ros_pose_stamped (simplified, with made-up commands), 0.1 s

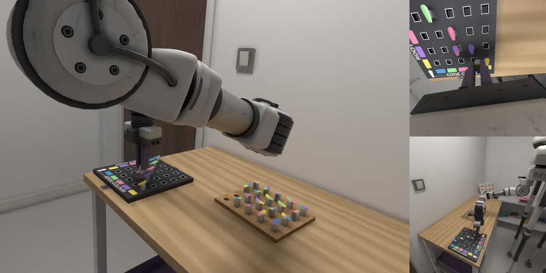R 502 370 81, 1 0 -100, 20 -98 1, 12. Base. Camera 163 -272 382, 64 72 -27, 76 -64 9
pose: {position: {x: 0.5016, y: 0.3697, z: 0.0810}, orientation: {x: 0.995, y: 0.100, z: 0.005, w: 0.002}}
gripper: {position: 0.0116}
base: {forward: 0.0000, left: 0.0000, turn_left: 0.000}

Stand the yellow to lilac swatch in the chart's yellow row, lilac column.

pose: {position: {x: 0.4885, y: 0.3819, z: 0.0670}, orientation: {x: 0.999, y: 0.039, z: 0.003, w: -0.001}}
gripper: {position: 0.0087}
base: {forward: -0.0001, left: -0.0002, turn_left: 0.000}
